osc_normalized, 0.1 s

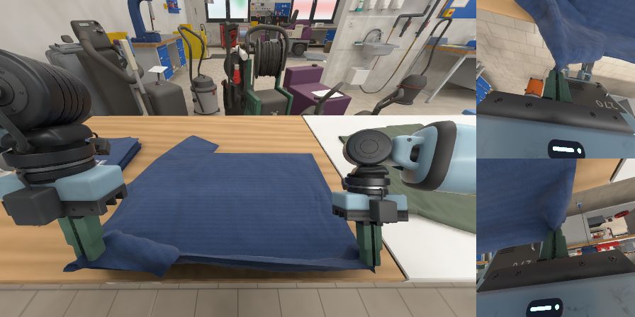R 317 -252 91, -72 1 -69, -1 -100 0, 4. L 301 213 184, -42 -1 -91, 0 -100 1, 4. Base. Head 0 42. Camera 217 0 434, 74 0 -67, 0 -100 0

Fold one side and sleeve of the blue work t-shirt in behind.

[0.010, 0.000, -0.006, -0.001, 0.008, -0.001, 0.96, 0.034, 0.000, -0.011, 0.000, 0.017, 0.000, 0.94, 0.000, 0.000, 0.000, 0.000, 0.000]
